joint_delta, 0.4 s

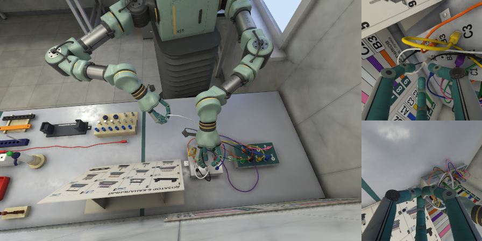R joints 68 68 -71 129 91 -67 35, 467 -220 150, 43 44 -79, 56 56 61, 5, tips 0 -9 143, 11 3 143, -11 4 143. L joints 87 -3 -97 63 75 -74 91, 693 -103 134, 62 -11 -77, -77 9 -63, 30, tips 0 24 146, 20 -12 147, -19 -11 146. Torso joints 351. Base. Camera 802 -242 777, -44 12 -89, 28 96 0

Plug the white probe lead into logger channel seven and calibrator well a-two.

R499501500500499502499508t500500500i472497481m528497482 L489568534532537617222498t500498500i499501500m499500500 B500500500
